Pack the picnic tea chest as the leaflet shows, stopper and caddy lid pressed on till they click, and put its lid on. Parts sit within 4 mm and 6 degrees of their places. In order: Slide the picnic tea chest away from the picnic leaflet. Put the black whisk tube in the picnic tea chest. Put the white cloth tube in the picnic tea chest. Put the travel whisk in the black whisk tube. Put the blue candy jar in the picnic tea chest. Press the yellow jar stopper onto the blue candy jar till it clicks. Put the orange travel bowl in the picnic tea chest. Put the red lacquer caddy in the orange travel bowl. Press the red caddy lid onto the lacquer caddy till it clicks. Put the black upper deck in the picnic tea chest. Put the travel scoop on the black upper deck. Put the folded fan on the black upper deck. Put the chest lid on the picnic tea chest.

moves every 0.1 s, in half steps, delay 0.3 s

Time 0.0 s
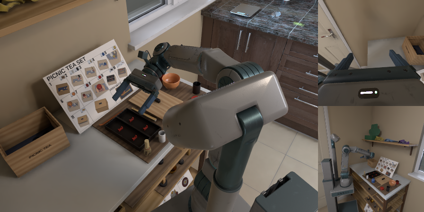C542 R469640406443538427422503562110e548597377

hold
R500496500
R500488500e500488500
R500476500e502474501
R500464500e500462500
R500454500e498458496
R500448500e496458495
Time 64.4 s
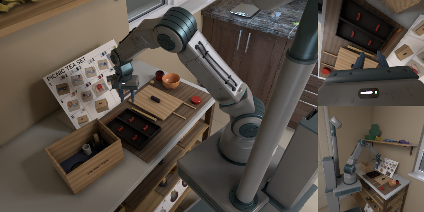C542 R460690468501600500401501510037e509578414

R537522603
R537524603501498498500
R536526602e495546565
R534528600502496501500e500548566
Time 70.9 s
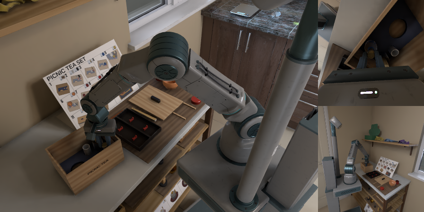C542 R440701410500600500400500502023e503582387

R500518500502498501500
R500518500
R501518498500500500500
R500520500
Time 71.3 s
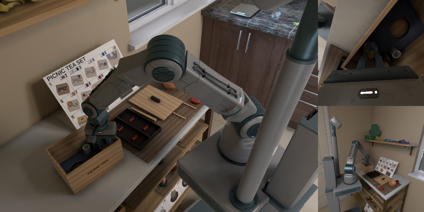C542 R440705411500600500400500502023e501584387

hold
hold
hold
R500506500
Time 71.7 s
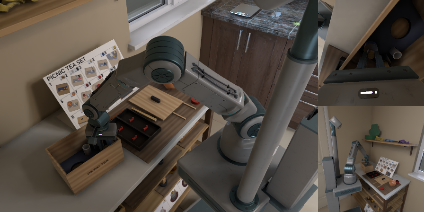C542 R440706411500600500400500502023e500585387

R500500500
R500492500
R501486498
R501488498
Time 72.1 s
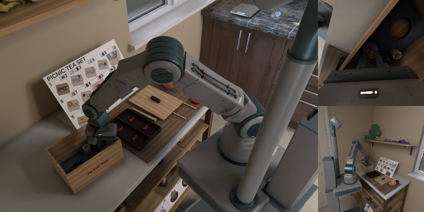C542 R440706411500600500400500502023e500585387

hold
hold
hold
R502508501
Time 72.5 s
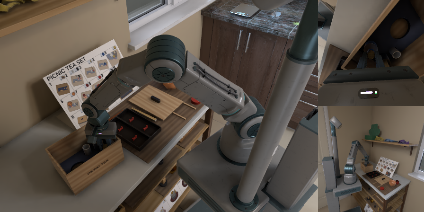C542 R440704410500600500400500502023e501584387

R502516501
R500512500
hold
hold
R500504500500500500511
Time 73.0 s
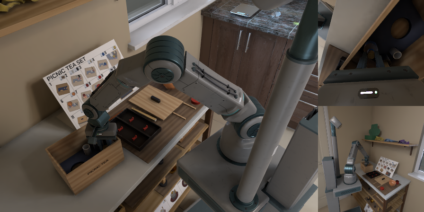C542 R440706411500600500400500502023e500585387

hold
hold
hold
hold
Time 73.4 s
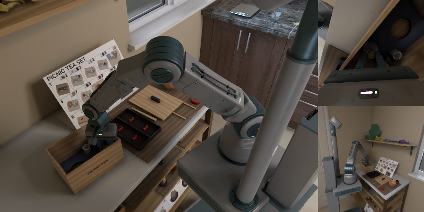C542 R440706411500600500400500502034e500585387

hold
R500470500e513486492
R502436501e530472492
R504410501e544460497
R509404511e546456504
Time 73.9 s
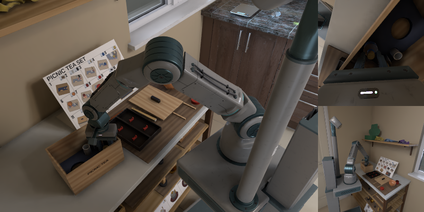C542 R440706411500600500400500502034e500585387

R527428544e540460519
R549462577498500499508e533470536
R557488595e526478543
R558498598500500500510
